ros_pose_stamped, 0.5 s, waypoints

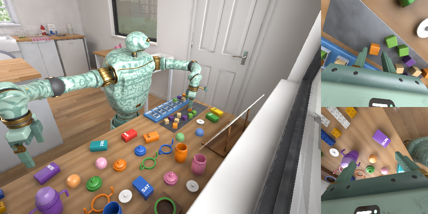R 417 -709 983, 1 1 -100, -87 49 0, 110. L 543 164 853, 0 1 -100, 38 -93 0, 40. Base. Camera 992 -730 1411, -54 66 -51, 76 65 4
right_pose: {position: {x: 0.4165, y: -0.7093, z: 0.9829}, orientation: {x: -0.507, y: 0.862, z: 0.001, w: 0.004}}
right_gripper: {position: 0.1100}
left_pose: {position: {x: 0.5431, y: 0.1641, z: 0.8531}, orientation: {x: -0.981, y: -0.192, z: -0.002, w: 0.002}}
left_gripper: {position: 0.0399}
base: {forward: 0.0000, left: 0.0000, turn_left: 0.000}

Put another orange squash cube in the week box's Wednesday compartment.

right_pose: {position: {x: 0.4166, y: -0.7092, z: 0.9829}, orientation: {x: -0.507, y: 0.862, z: 0.001, w: 0.004}}
left_pose: {position: {x: 0.5431, y: 0.1647, z: 0.8285}, orientation: {x: -0.981, y: -0.192, z: -0.002, w: 0.002}}
base: {forward: -0.0002, left: 0.0000, turn_left: 0.000}
